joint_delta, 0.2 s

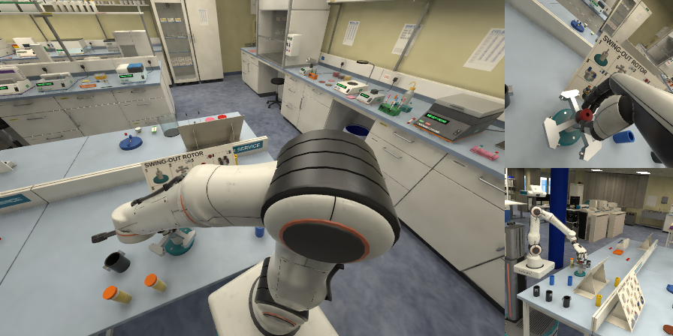R joints -43 -5 133 -64 47 81, 459 231 150, 1 0 -100, 97 -23 1, 26, tips 21 42 177, 34 88 179, 9 90 178, -15 61 80, -31 59 73. Torso joints 537. Base. Camera 12 116 759, 63 -37 -68, -50 -86 0

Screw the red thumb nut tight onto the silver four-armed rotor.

R508507494504496492498t500500500r500500499l500500500 B500500500
